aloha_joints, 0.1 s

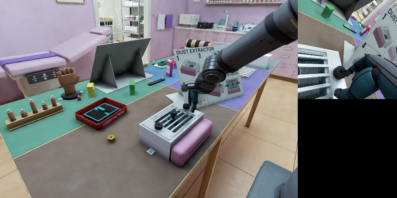R joints -30 8 -43 127 -44 20 71, 448 -132 97, 1 0 -100, 70 -71 0, 20, tips 13 18 104, 13 64 105, 5 37 62. Torso joints 514. Base. Camera 181 385 428, 61 -63 -47, -71 -70 2
[-0.517, 0.133, -0.757, 2.223, -0.764, 0.352, 1.244, 0.24, 0.013, 0.018, 0.104, 0.013, 0.064, 0.105, 0.005, 0.037, 0.062, 0.514, 0.000, 0.000, 0.000]

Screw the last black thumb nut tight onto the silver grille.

[-0.379, 0.239, -0.672, 2.100, -0.553, 0.334, 1.035, 0.21, 0.013, 0.019, 0.104, 0.013, 0.058, 0.105, 0.005, 0.037, 0.061, 0.514, 0.000, 0.000, 0.000]
